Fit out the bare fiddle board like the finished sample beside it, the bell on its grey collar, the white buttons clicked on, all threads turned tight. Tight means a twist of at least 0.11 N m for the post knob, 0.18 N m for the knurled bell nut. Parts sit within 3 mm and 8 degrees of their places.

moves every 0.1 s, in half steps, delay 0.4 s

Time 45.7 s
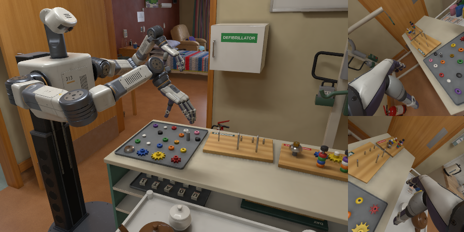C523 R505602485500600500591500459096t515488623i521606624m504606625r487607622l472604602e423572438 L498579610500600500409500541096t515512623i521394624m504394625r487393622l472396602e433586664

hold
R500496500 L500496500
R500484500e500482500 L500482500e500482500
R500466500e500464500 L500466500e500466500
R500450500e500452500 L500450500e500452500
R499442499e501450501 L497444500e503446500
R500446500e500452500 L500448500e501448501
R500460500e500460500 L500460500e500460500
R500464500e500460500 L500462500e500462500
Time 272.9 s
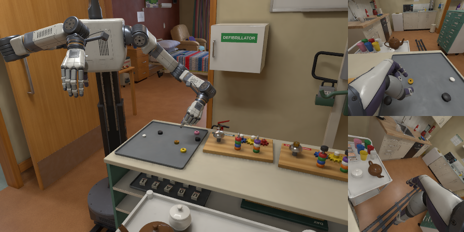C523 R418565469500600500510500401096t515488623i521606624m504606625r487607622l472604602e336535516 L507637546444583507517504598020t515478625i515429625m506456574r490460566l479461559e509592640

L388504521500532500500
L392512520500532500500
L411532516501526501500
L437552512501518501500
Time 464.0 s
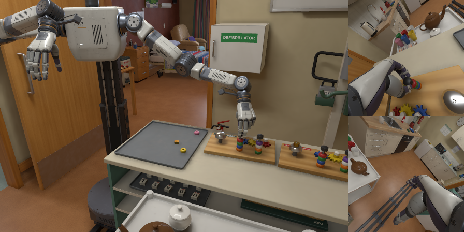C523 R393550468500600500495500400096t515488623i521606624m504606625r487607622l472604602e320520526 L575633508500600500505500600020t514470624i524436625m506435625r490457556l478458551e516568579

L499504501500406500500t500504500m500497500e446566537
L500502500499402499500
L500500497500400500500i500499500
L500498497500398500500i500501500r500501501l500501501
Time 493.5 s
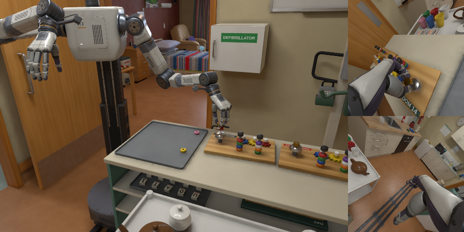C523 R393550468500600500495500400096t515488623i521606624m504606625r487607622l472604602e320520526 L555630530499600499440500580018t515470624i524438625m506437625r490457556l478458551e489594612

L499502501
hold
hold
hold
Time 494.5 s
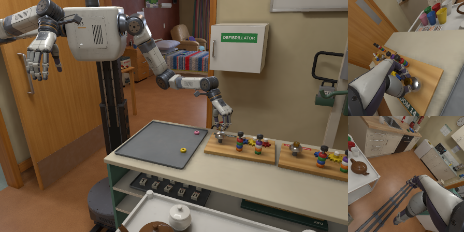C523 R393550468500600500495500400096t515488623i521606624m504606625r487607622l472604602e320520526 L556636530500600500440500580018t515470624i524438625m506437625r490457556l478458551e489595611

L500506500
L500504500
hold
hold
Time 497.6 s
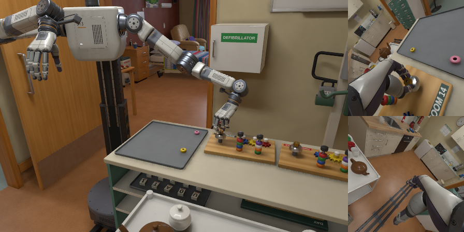C523 R393550468500600500495500400096t515488623i521606624m504606625r487607622l472604602e320520526 L557639530499600500580501560018t515471624i524438625m506436625r490457556l478458551e518569588

L497500500500390500500t499500500i500499500m500499500r500501504l500501503
L499500499500390500500i500498500m500499500r500502507l501502506e425552542
L500502497500392497500m500499500
L498500496500390497500i500499500r500501504e406562475
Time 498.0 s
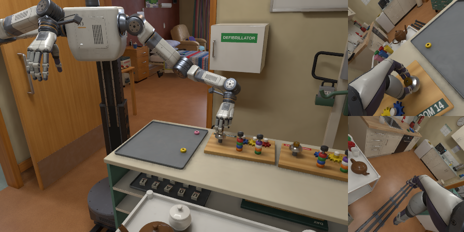C523 R394550468500600500495500400096t515488623i521606624m504606625r487607622l472604602e320520526 L557639530500600501537499593025t516474624i524434625m506434625r490457556l478458551e512578606

L497500497501392499500r500501503l500501502
L497500497500390500500r500500502l500500502
L500500497501390499500r500500502l500500502
L498502496503390500500
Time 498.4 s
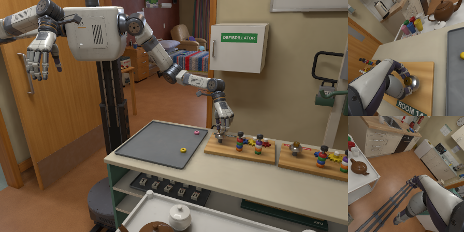C523 R393550468500600500495500400096t515488623i521606624m504606625r487607622l472604602e320520526 L556639530499600500462499592027t515474624i524432625m506433625r490459562l479460556e497589615

L498502496503390500500l500500501
L498502496503390500500r500500501
L498502496504390501500
L498500496504390501500
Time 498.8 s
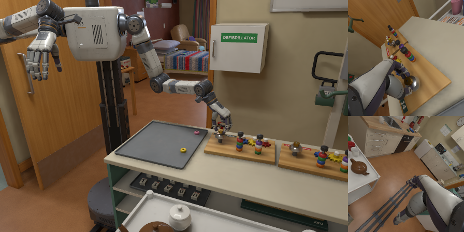C523 R393550468500600500495500400096t515488623i521606624m504606625r487607622l472604602e320520526 L556639530500600499409500541027t515474624i524432625m506432625r490459565l479461558e478599601

L498500496504390501500
L498498496503406500500
L497498497501446501500
L499498499501480501500
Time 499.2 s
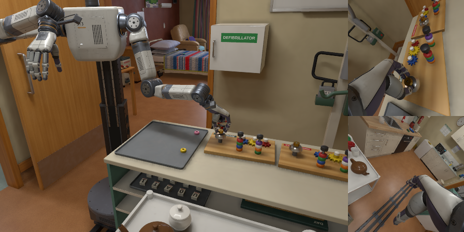C523 R393550468500600500495500400096t515488623i521606624m504606625r487607622l472604602e320520526 L557639530500600499406499466027t515474624i524432625m506432625r490459566l478461559e470597577

hold
L500498500
Lt500497500i500503500m500503500
Lt500496500i500504500m500505500
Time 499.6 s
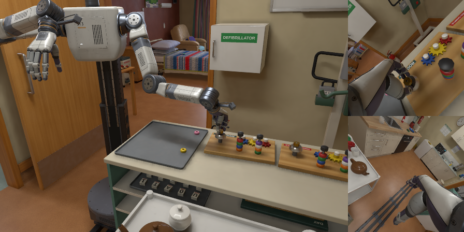C523 R393550467500600500495500400096t515488623i521606624m504606625r487607622l472604602e320520526 L556639529500600500443500418027t515474624i524432625m506432625r490459566l478461559e475588560

Lt500496500i500504500
Lt500496500i500499500m500502500
Li500499500m500499500
L499500499t500498499i500502499m500502499
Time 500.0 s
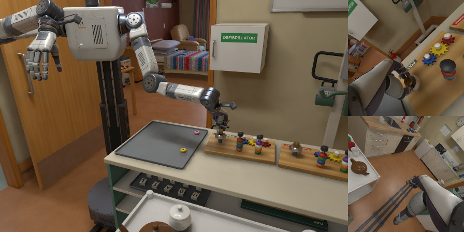C523 R393550468500600500495500400096t515488623i521606624m504606625r487607622l472604602e320520526 L556639529500600500444500417026t515474624i524433625m506433625r490459566l478461559e476587559

Lt500494498i499505499m500505498r500500498l501500499
Lt500490497i499507498m500508497r500500497l501500497
hold
L499500499500502500500r500500497
L497500500500506500500t501490497r500500497l500500498
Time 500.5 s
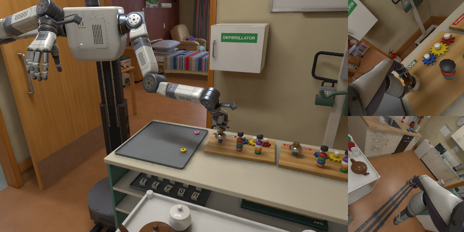C523 R393550468500600500495500400096t515488623i521606624m504606625r487607622l472604602e320520526 L556639529500600500444500417020t515470624i524434625m506435625r490459566l478461559e476587559

L497500500500536500500l500500498
L497500500500576500500i499506499r500500497l500499498e469548572
L497500500500602500500l500499498
L499500501499610501500r499500497l500499498
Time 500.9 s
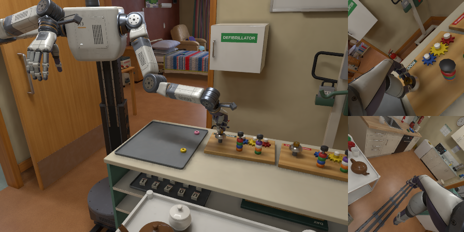C523 R393550468500600500495500400096t515488623i521606624m504606625r487607622l472604602e320520526 L556639529500600500443500418018t515469624i524436625m506436625r490459562l479461556e476587559

L499500501497610500500
L500500500497612500500t499491498r500499498l500499498e520526620
L500500500499612499500
L500500500499610501500
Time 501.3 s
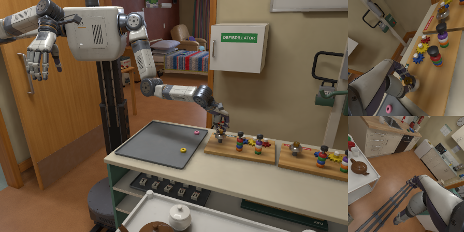C523 R393550468500600500495500400096t515488623i521606624m504606625r487607622l472604602e320520526 L556639529500600501409500458018t516468623i524435625m506436625r491459559l479460554e471595571

L499500501499610501500r500499499
L499502501499610501500
L500502500499610501500
L500500500499612501500r499499499
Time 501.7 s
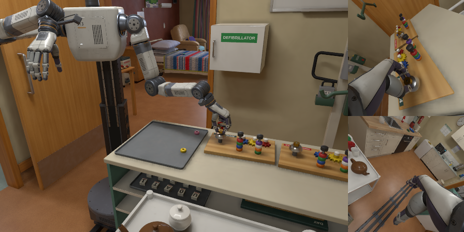C523 R393550468500600500495500400096t515488623i521606624m504606625r487607622l472604602e320520526 L556639530500600501406500534018t515469624i524436625m506436625r490459557l478459552e474600594

L500500500497610503500e592436509
L500502500497610503500
L500502500499610501500
L500500500499610501500
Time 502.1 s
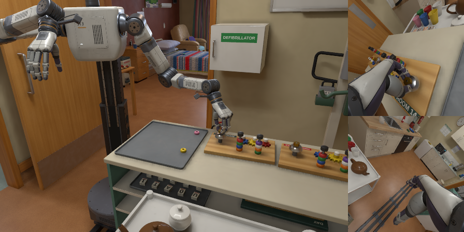C523 R393550468500600500495500400096t515488623i521606624m504606625r487607622l472604602e320520526 L556639530500600501456499590018t515469624i524436625m506436625r490458556l478458551e492593613

L499502499499610501500
L500502497499606501500
L500500500500576500500
L500498500500536500500t501489497i499504499m500504499
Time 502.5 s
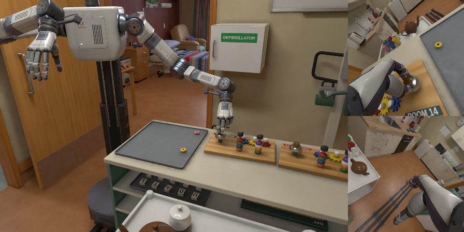C523 R393550468500600500495500400096t515488623i521606624m504606625r487607622l472604602e320520526 L556639530500600501531499595018t515469624i524436625m506437625r490457556l478458551e510580610

hold
hold
L500500500500494500500t500490497
L499500499500482500500t500496499i500502499m500502499
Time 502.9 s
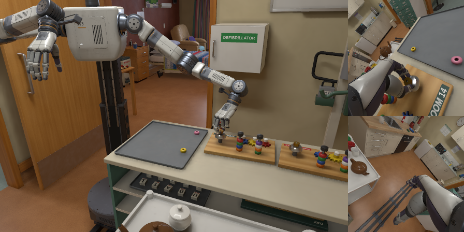C523 R393550467500600500495500400096t515488623i521606624m504606625r487607622l472604602e320520526 L557640530500600500581500559018t515470624i524437625m506437625r490457556l478458551e519569590

L499502499500450500500t500501500i500499500m500499500
L497502500500416500500t500503500i500497500m500497500
L497500503500396500500t501503500i500496500m500496500e450560609
L499500504500388500500i500497500
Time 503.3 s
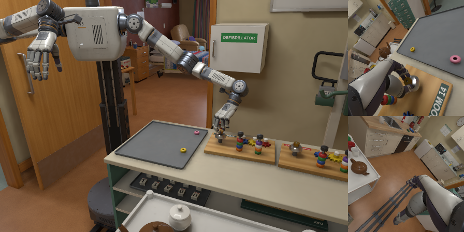C523 R393550468500600500495500400096t515488623i521606624m504606625r487607622l472604602e320520526 L557639530500600500580500560018t515470624i523436625m506437625r490457556l478458551e519568589

L500498500500388500500m500498500r500501501l500501501
L499500499499390499500r500502502l500501502e433550555
L500500497500392497500
L500500497500390497500r500500502l501501504e412562489
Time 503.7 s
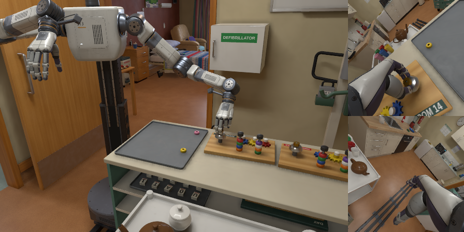C523 R393550468500600500495500400096t515488623i521606624m504606625r487607622l472604602e320520526 L556640530499600501534500594025t515473624i524433625m506434625r490457556l478458551e513577605

L501498496500390497500r500500502l501501504
L500500497501390499500t499500500l501501504
L500498497501390499500r500500502
L498500496501390499500m501499500r500500502l500500502
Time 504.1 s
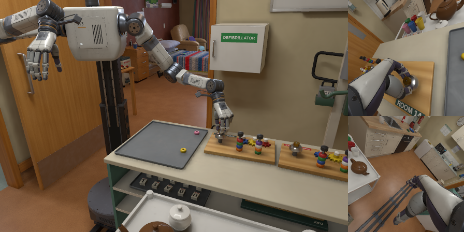C523 R393550468500600500495500400096t515488623i521606624m504606625r487607622l472604602e320520526 L556640530499600501459499591026t516474624i524433625m506432625r490459558l478459553e500587617

L498500496503390500500l500500502
L500500497503390500500r500500502
L500500497503392500500r500500502
L500500497503392500500r500500502l501500501
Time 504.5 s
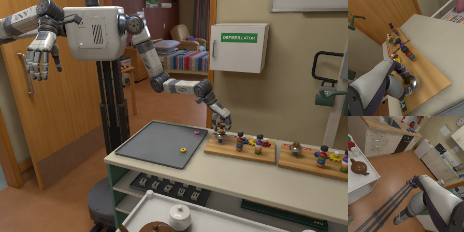C523 R393550468500600500495500400096t515488623i521606624m504606625r487607622l472604602e320520526 L556639530499600499407500537027t515474624i524433625m506432625r490459561l479461557e481598604

L500498497503390500500r500500502e523450387
L500498497504396501500r500500502
L500498497504434501500
L500498497503472500500
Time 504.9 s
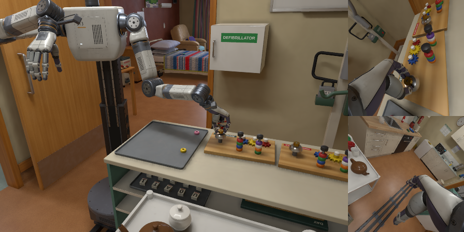C523 R393550468500600500495500400096t515488623i521606624m504606625r487607622l472604602e320520526 L556640530499600499407499462027t515474624i524433625m507432625r490459563l478461559e472598580

hold
hold
hold
Lt500496500i500504500m500505500
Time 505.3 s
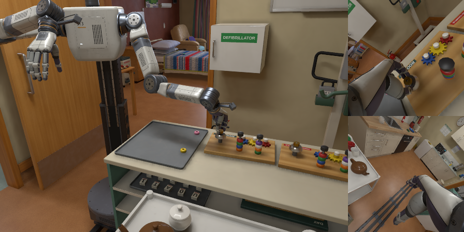C523 R393550467500600500495500400096t515488623i521606624m504606625r487607622l472604602e320520526 L556640529500600500443500418027t515474624i524433625m507432625r490459565l479461560e477588562

hold
Lt500496500i500504500
Lt500496500i500499500
Lt501497499i500501499
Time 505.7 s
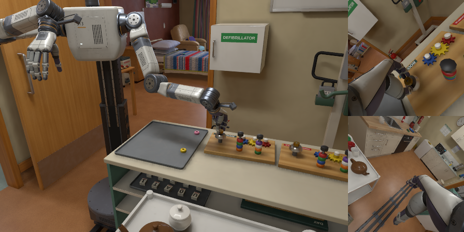C523 R393550468500600500495500400096t515488623i521606624m504606625r487607622l472604602e320520526 L556639529500600500444500417027t515474624i524433625m507432625r490459565l479461560e477588561

Lt501493498i499504499m499504499r500500499l500500498
Lt501488496i499507498m499506497r500500497
Lt501489497i499506499l501500497
Lt501489497i499506499m500506498r500500497
L499498499500502500500r500500497l501499497
L499500499500526500500
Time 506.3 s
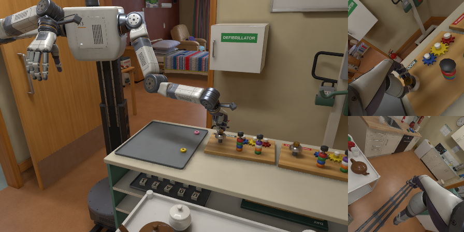C523 R393550468500600500495500400096t515488623i521606624m504606625r487607622l472604602e320520526 L556639529500600500444500417020t515470624i524435625m507435625r490459565l479461559e477588561

L500500500499566501500r500500497l500500498
L499500501499598501500r500499497l500500498
L499500501499608499500
L500500500499610499500r500499498l500499498e497540618
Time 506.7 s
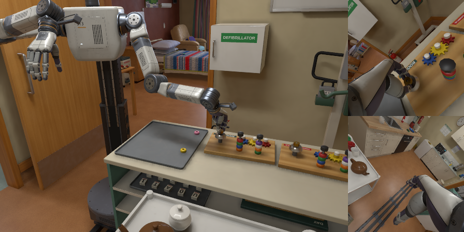C523 R393550468500600500495500400096t515488623i521606624m504606625r487607622l472604602e320520526 L556639529500600500444500417018t515469624i523436625m506436625r490459562l479460556e477588561

L500500500500612500500
L500500500499610501500
L500500500499612501500t500493499i500505499m500504499r500499499l500499499
L499500499497610500500t500493498
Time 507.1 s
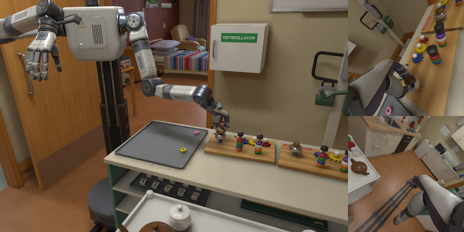C523 R393550468500600500495500400096t515488623i521606624m504606625r487607622l472604602e320520526 L556639530500600500408500461018t515469624i523435625m506437625r490459558l479460553e471596576

L499500499499610501500l500499499
L497500500499610501500t500490497m500504498r499499499
L499500501497612503500t500492498
L499500499497610503500t500491498e595432518
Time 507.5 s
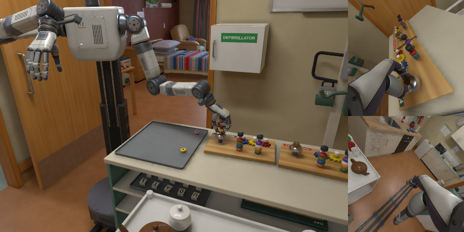C523 R393550468500600500495500400096t515488623i521606624m504606625r487607622l472604602e320520526 L556640530500600501407499537018t515470624i523436625m506437625r490458557l478459552e478599600

L499500499500610503500t501490497i499506498m500506498
L499500499499612501500t501489497
L499500499499612501500
L499500499499608501500
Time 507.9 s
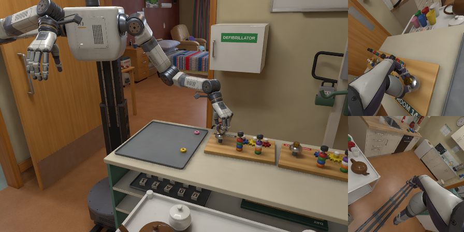C523 R394550468500600500495500400096t515488623i521606624m504606625r487607622l472604602e320520526 L556640530501600501460499592018t514470624i524436626m506436625r490457556l478458551e498589616

L499500499499604501500t501490498i499504499m500504499
L499498499499588501500t501491498m500503499
L500498500499550501500i500503499
Lt500489497i500504499
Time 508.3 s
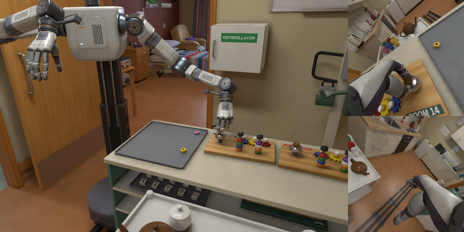C523 R393550468500600500495500400096t515488623i521606624m504606625r487607622l472604602e320520526 L557640530500600501535499594018t514470624i524437625m506437625r490457556l478458551e513577608

Lt500491498
Li499503499m500502499
Lt500493498
L499498499500496500500t500497499i500501499m500501499
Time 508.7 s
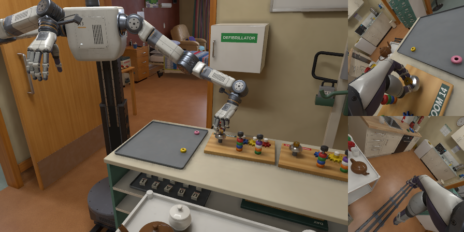C523 R393550467500600500495500400096t515488623i521606624m504606625r487607622l472604602e320520526 L557640529499600500581501559019t515471624i523436625m506438625r490457556l478458551e519567589

L499498499500488500500t500501500i501500500m500499500
L497500500501458499500t500503500i500497500m500497500
L497502500501420499500t500503500i500496500m500496500
L499500504500396500500i500497500m500497500e458558616
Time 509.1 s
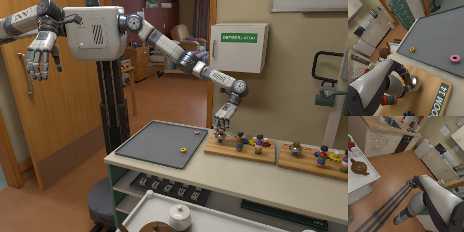C523 R393550468500600500495500400096t515488623i521606624m504606625r487607622l472604602e320520526 L557640530499600500581501558019t515470624i523436625m506437625r490457556l478458551e519567588

L500498503500390500500
L500498503500392500500m500499500r500501502l500501501
L499500499499394499500r500502506l501502505e441544563
L499500499499396499500m500499500r500501504l500501503
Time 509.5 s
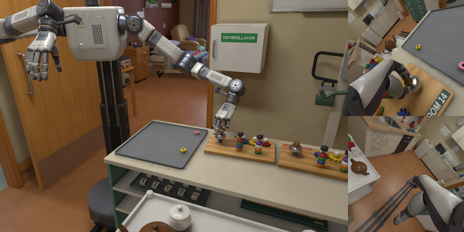C523 R393550467500600500495500400096t515488623i521606624m504606625r487607622l472604602e320520526 L556640529500600501562499578025t514474624i524434625m506434625r490457556l478458551e517572599

L500500497499396499500r501503504l501502505e422558504
L500500497500394500500r501502504l501501504
L498500496501392499500
L500500497501390499500r500500502
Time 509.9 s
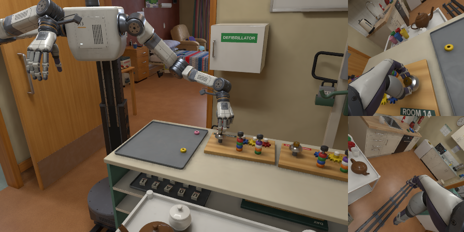C523 R393550468500600500495500400096t515488623i521606624m504606625r487607622l472604602e320520526 L556640530499600501491499600027t515474624i524432625m506433625r490458558l478459553e507582617

L500500497501390499500r499500502l500500501
L498502496503390500500r499499501l500500501
L498500496503390500500r500499501
L497502497503390500500r500499501
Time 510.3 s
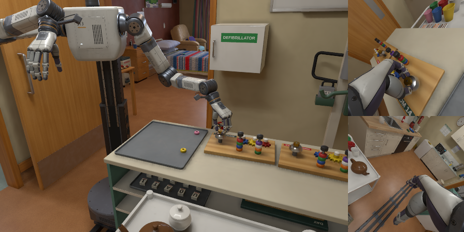C523 R393550468500600500495500400096t515488623i521606624m504606625r487607622l472604602e320520526 L556639530499600500427500568027t515474624i524432625m506432625r491461564l479461558e490594613

L500500497503390500500
L500500497504390501500e513458383
L500500497504390501500
L500498497504418501500
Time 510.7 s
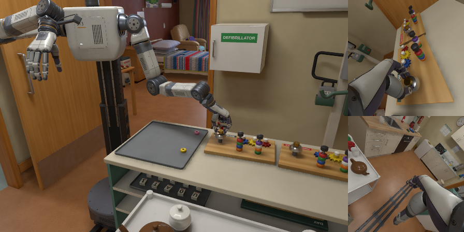C523 R393550468500600500495500400096t515488623i521606624m504606625r487607622l472604602e320520526 L556639529499600499400499498027t515474624i524432625m506432625r490460565l479461559e475599591

L498498496501458501500
hold
hold
hold
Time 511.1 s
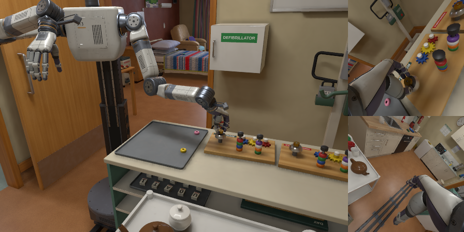C523 R393550468500600500495500400096t515488623i521606624m504606625r487607622l472604602e320520526 L556640529500600499430500429027t515474624i524432625m506432625r490460566l479461559e476592568

L500500500t500495500i500504500m500505500
hold
Li500504500m500505500
Lt500496500i500504500m500499500
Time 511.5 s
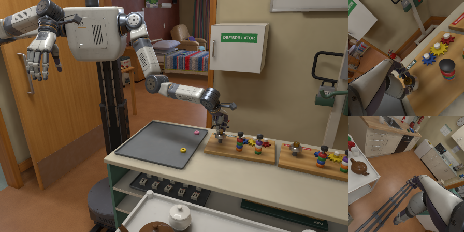C523 R393550468500600500495500400096t515488623i521606624m504606625r487607622l472604602e320520526 L556639529500600500444500417027t515474624i524432625m506432625r490460566l479461559e478588562

Lt501498499i499501500m500502499
Lt501493498i499502499m500504498r500500498l500500499
Lt501492498i499503499m500506498r500500497l501500497
Li499504499
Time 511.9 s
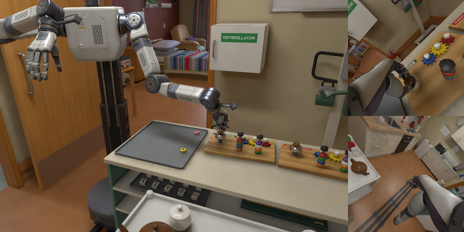C523 R393550468500600500495500400096t515488623i521606624m504606625r487607622l472604602e320520526 L556639529500600500444500417020t515471624i524436625m506435626r490460566l479461559e478588563

Lr500500497
Lr500500497l500500498
L500500500500512500500t500493498l500500498
L500500500500548500500r500500497l500500498
L499500501500586500500i500504499l500499498
L499500501500608500500r500499497l500499498
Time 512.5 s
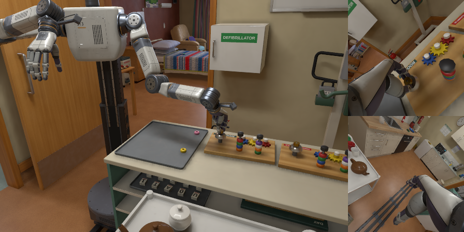C523 R393550468500600500495500400096t515488623i521606624m504606625r487607622l472604602e320520526 L556639529500600500444500417019t515469624i524436625m506435625r490460563l479461557e478588563

L500500503499612499500e493540619
L500502503497610500500t500491498i499504499r500499498l500499498
L500502503499608501500t500490497i499505498m500506498r500499498
L501500501500610500500t499489497
